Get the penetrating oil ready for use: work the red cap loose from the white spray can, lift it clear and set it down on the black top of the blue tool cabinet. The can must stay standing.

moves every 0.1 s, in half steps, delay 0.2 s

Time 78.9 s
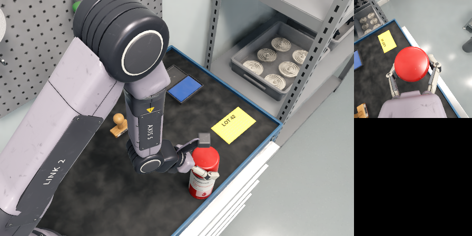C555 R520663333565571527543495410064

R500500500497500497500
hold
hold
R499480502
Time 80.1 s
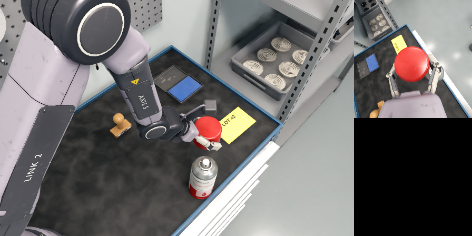C555 R521653349561572532546500411064

R503586546502486501500
R500604523502486501500
R500610511500490500500
R499604502500494500500
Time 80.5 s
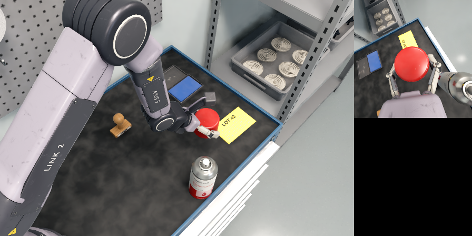C555 R523668362558572538554500416064

R500594500500496500500
R500580500
R500564500
R500544500
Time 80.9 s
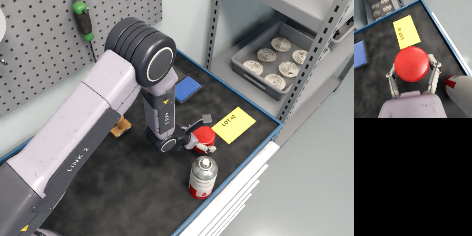C555 R522687363556572540558500418064

R500528500
hold
R500504500
hold
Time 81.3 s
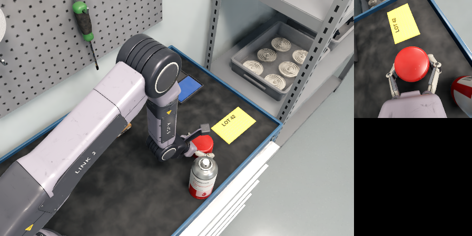C555 R522698363556572540558500419064

hold
R500498500500500500528
hold
R500500500
hold
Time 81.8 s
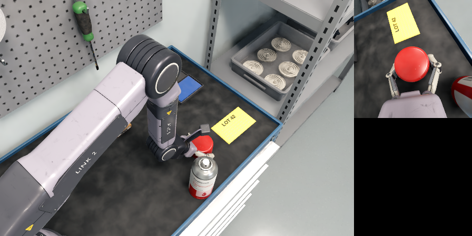C555 R522698363556572540558500419067

hold
hold
R500496500
R500476500
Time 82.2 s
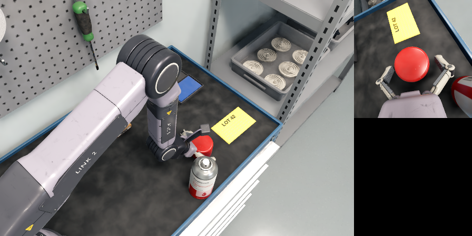C555 R522698363556572540558500419092

R499450497
R498422493
R499402491500502500500
R498394487500506500500
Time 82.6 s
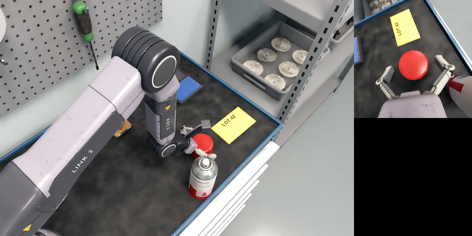C555 R522691362556572540558500419092

R496392482500508500500
R496392475500510500500
R494396468500512500500
R491404459500512500500
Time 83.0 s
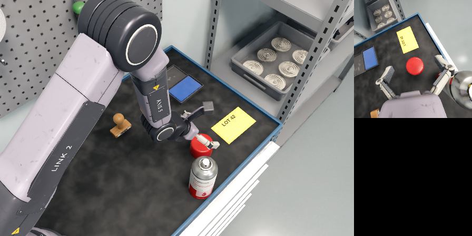C555 R522668359558572538555500416092

R490418450500512500500
R487450440500510500500
R486486433500508500500
R484518424500506500500
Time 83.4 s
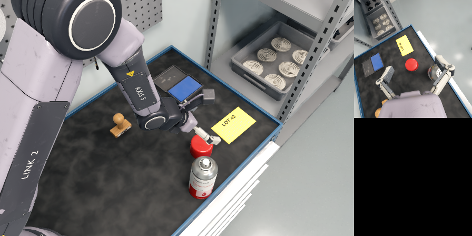C555 R520649350561572533547500412092

R484540420500506500500
R487544434
R491534454
R495518477
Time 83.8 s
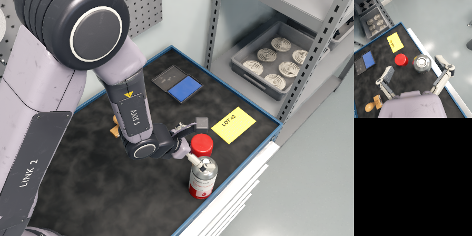C555 R516654334562572530543500410092

R498508493
hold
hold
R506514502
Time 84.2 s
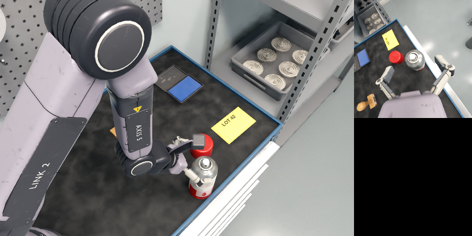C555 R516657330562572530543500410092

R511532506
R514548507
R516554508
R514554507
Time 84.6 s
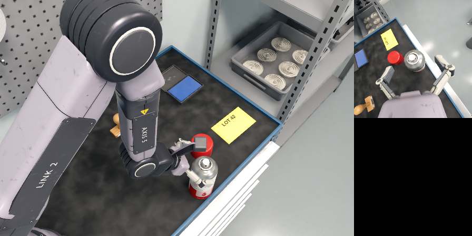C555 R517662331562572530543500410092

R513550507
R509540503
R508528503
R502516501
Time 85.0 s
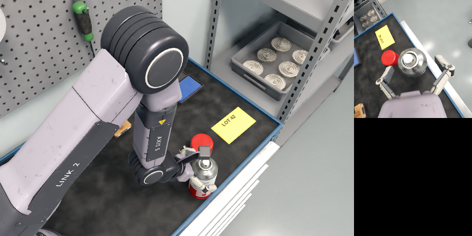C555 R520673332562572530543500410092

hold
hold
R500498500500500500460
R500500500500500500460
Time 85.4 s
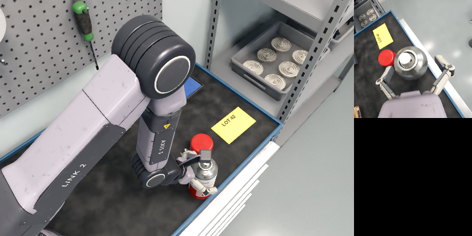C555 R521675332562572530543500410092

R500500500500500500460
R500500500500500500460
R500500500500500500460
R500500500500500500460
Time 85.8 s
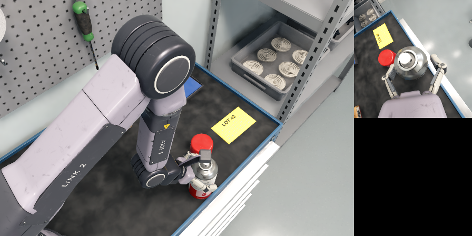C555 R521675332562572530543500410073

R500500500498500499490
R500500500498500499490
R500500500500500500490
hold
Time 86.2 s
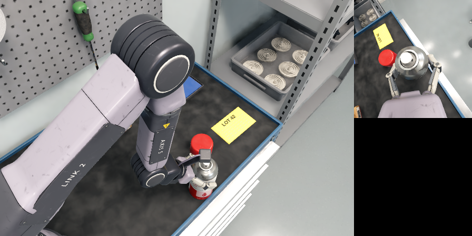C555 R520675332562572530543500410065

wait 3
R487494502500502500500
R468488506500506500500
R442486509500516500500
R420490510500526500500
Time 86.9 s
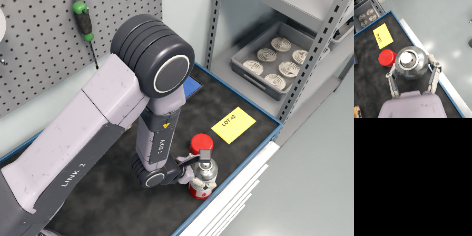C555 R520675332562572530543500410065

R414494510500534500500
R416498510500536500500
R415500512500536500500
R416500510500534500500
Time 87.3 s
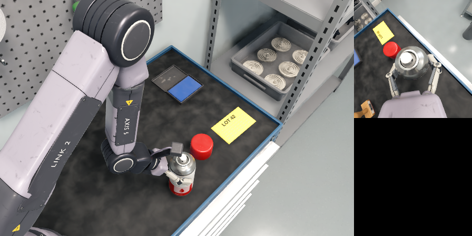C555 R505673334567572519527500404065

R425504509502526501500
R438506508502516501500
R457510506
R475510504
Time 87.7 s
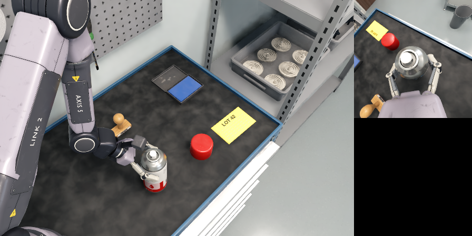C555 R488673336569572503504500400065

R489508502
R496502501
hold
hold
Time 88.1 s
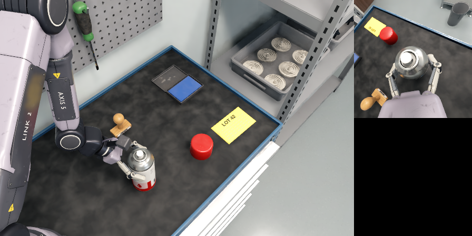C555 R482675337570572501501500400065

R500498500500500500500
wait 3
R500500500500500500527
hold
hold
